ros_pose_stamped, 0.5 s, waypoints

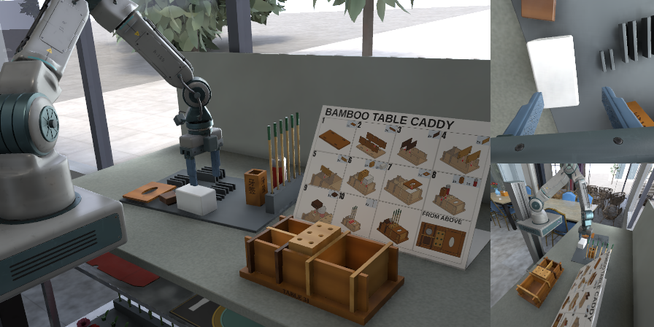R 518 20 899, 0 -1 -100, 100 0 0, 72. Base. Camera -325 -913 1345, 69 65 -32, 66 -75 -7
pose: {position: {x: 0.5182, y: 0.0196, z: 0.8987}, orientation: {x: 0.707, y: 0.707, z: -0.005, w: 0.002}}
gripper: {position: 0.0719}
base: {forward: 0.0000, left: 0.0000, turn_left: 0.000}

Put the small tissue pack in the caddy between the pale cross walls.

pose: {position: {x: 0.5000, y: 0.0368, z: 0.8800}, orientation: {x: 0.701, y: 0.713, z: 0.002, w: 0.000}}
base: {forward: 0.0001, left: 0.0000, turn_left: 0.000}
